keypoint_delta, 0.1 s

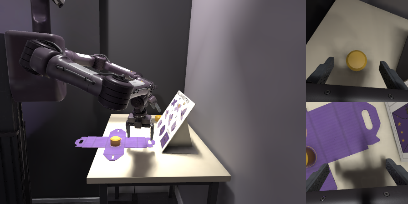R -46 394 948, 4 97 25, 99 0 -16, 110. L 46 374 1448, 52 82 25, 43 0 -90, 88. Base. Camera 471, 1 22 98, 100 -5 0

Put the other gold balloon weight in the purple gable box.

R500500500 L510536505499500499499500499 B500500500
